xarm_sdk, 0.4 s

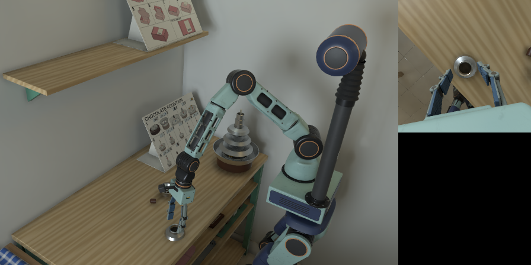R 387 366 843, 7 13 -99, 90 -44 0, 73. Base. Camera -223 1291 1897, 43 -75 -50, -85 -53 6
arm.set_servo_cartesian([387.1, 365.9, 842.9, 179.9, -8.5, 64.1])
arm.set_gripper_position(453)
base.move(0.0, 0.0, 0.0)

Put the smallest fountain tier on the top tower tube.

arm.set_servo_cartesian([387.5, 365.8, 822.2, 179.9, -8.5, 64.1])
base.move(-0.1, -0.1, 0.0)
